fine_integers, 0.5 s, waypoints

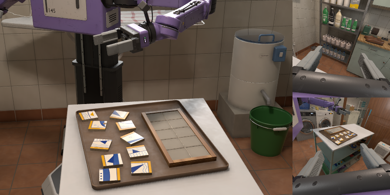R 321 -207 305, 22 95 -23, 93 -13 34, 94. L 493 368 299, 76 -64 -12, -65 -76 1, 94. Camera 1464 895 643, -84 -34 -42, -38 93 1
32127,-20705,30500,-13712,-15689,-14572,9400,49297,36849,29928,19397,-7021,17054,9400

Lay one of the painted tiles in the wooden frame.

32135,-20706,30505,-13721,-15684,-14578,9400,55285,34703,25228,22382,-1827,17881,9400
